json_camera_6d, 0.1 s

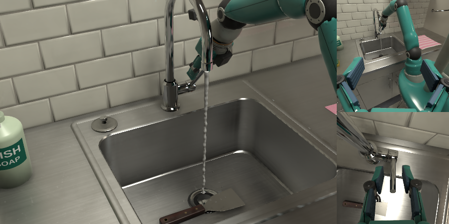R 79 -107 1167, -26 45 85, 80 -40 46, 33. L 196 149 265, 3 -43 90, 100 1 -2, 96. Camera 1574, -2 -84 -54
{"right": {"position": [0.079, -0.107, 1.167], "rotation": [-0.547, -0.798, 0.253, 0.795, -0.400, 0.455], "gripper": 0.033}, "left": {"position": [0.196, 0.149, 0.265], "rotation": [0.003, -0.902, -0.432, 1.000, 0.013, -0.022], "gripper": 0.096}}

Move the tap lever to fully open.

{"right": {"position": [0.080, -0.107, 1.166], "rotation": [-0.547, -0.798, 0.254, 0.795, -0.400, 0.455], "gripper": 0.044}, "left": {"position": [0.196, 0.149, 0.265], "rotation": [0.003, -0.902, -0.432, 1.000, 0.014, -0.022], "gripper": 0.096}}
